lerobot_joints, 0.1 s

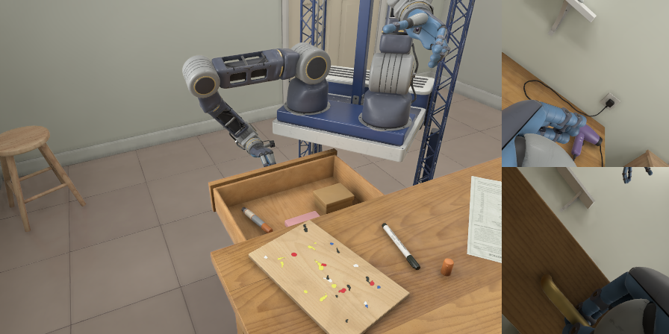R joints 37 82 -17 133 -99 -96 -36, 423 -154 38, 41 58 -70, 42 57 71, 0, tips 13 34 103, 17 43 105, 7 41 104, -11 45 102. L joints 9 -20 -6 136 35 -14 66, 613 251 559, 96 -25 -10, -22 -94 28, 81, tips 13 10 103, 18 -89 104, 3 -89 105, -11 -90 102. Torso joints 496. Camera 1370 383 755, -71 -47 -53, -52 85 -6
{"right_j1.pos": 37.2, "right_j2.pos": 81.9, "right_j3.pos": -17.4, "right_j4.pos": 133.3, "right_j5.pos": -98.7, "right_j6.pos": -95.7, "right_j7.pos": -35.8, "right_grip.pos": 0, "right_thumb_x.pos": 13.2, "right_thumb_y.pos": 34.1, "right_thumb_z.pos": 103.2, "right_index_x.pos": 17.5, "right_index_y.pos": 43.0, "right_index_z.pos": 105.5, "right_middle_x.pos": 6.6, "right_middle_y.pos": 41.1, "right_middle_z.pos": 103.9, "right_ring_x.pos": -10.5, "right_ring_y.pos": 45.1, "right_ring_z.pos": 101.8, "left_j1.pos": 8.7, "left_j2.pos": -20.4, "left_j3.pos": -5.9, "left_j4.pos": 135.9, "left_j5.pos": 34.9, "left_j6.pos": -13.9, "left_j7.pos": 65.6, "left_grip.pos": 100, "left_thumb_x.pos": 12.6, "left_thumb_y.pos": 10.3, "left_thumb_z.pos": 103.3, "left_index_x.pos": 17.8, "left_index_y.pos": -89.0, "left_index_z.pos": 104.3, "left_middle_x.pos": 3.4, "left_middle_y.pos": -89.5, "left_middle_z.pos": 105.3, "left_ring_x.pos": -10.6, "left_ring_y.pos": -90.1, "left_ring_z.pos": 102.1, "t1.pos": 496.2}

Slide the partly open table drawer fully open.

{"right_j1.pos": 38.1, "right_j2.pos": 81.6, "right_j3.pos": -18.7, "right_j4.pos": 133.3, "right_j5.pos": -100.1, "right_j6.pos": -96.0, "right_j7.pos": -35.9, "right_grip.pos": 0, "right_thumb_x.pos": 18.9, "right_thumb_y.pos": 68.3, "right_thumb_z.pos": 80.5, "right_index_x.pos": 15.5, "right_index_y.pos": 19.3, "right_index_z.pos": 91.5, "right_middle_x.pos": 4.3, "right_middle_y.pos": 32.9, "right_middle_z.pos": 98.5, "right_ring_x.pos": -9.8, "right_ring_y.pos": 40.3, "right_ring_z.pos": 99.6, "left_j1.pos": 8.7, "left_j2.pos": -20.4, "left_j3.pos": -5.9, "left_j4.pos": 136.0, "left_j5.pos": 34.8, "left_j6.pos": -13.9, "left_j7.pos": 65.6, "left_grip.pos": 100, "left_thumb_x.pos": 12.6, "left_thumb_y.pos": 10.3, "left_thumb_z.pos": 103.3, "left_index_x.pos": 17.8, "left_index_y.pos": -89.0, "left_index_z.pos": 104.3, "left_middle_x.pos": 3.4, "left_middle_y.pos": -89.5, "left_middle_z.pos": 105.3, "left_ring_x.pos": -10.6, "left_ring_y.pos": -90.1, "left_ring_z.pos": 102.1, "t1.pos": 496.6}
